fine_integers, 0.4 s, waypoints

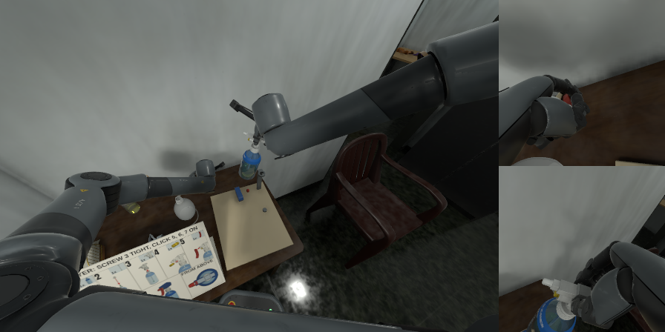R 582 22 431, 14 31 -94, 90 -43 -1, 11, tips 15 34 123, 25 60 125, 6 63 125, -13 54 121. L 605 298 83, -8 -5 -100, -56 -83 8, 0, tips 35 -78 94, 29 -110 120, 6 -40 65, -13 -38 60. Base. Head 6 49. Camera 129 8 804, 66 7 -75, 10 -100 0
58178,2222,43133,-24717,-15581,-4230,1149,1490,3366,12270,2469,6031,12499,560,6299,12500,-1320,5404,12095,60458,29761,8315,29366,-9022,-923,0,3512,-7758,9445,2949,-10962,12038,560,-4009,6485,-1302,-3763,5951,0,0,0,996,8486

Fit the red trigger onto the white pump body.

58142,2240,43178,-24708,-15575,-4248,18,2060,6269,11062,2269,4126,11703,560,5210,12082,-1316,5255,12044,59674,33319,9462,29660,-8074,-1574,0,3572,-7751,9520,2952,-10901,12078,560,-4084,6545,-1283,-3768,5940,-1,3,3,1009,8477
